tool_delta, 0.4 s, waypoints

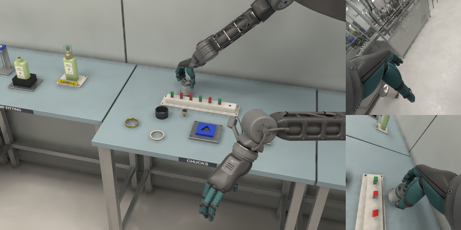R 57 1099 1659, 0 100 0, -66 0 75, 63, tips 15 8 125, 21 86 125, 4 86 125, -12 87 122. L 120 879 779, 0 100 0, 74 0 67, 96, tips 15 12 123, 21 -106 124, 4 -106 125, -13 -107 122. Base. Camera 1171, 0 61 79, 100 0 0

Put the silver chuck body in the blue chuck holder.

R500500510500499500499t500500500i500500501m500500500r500500500 L500500500 B500500500
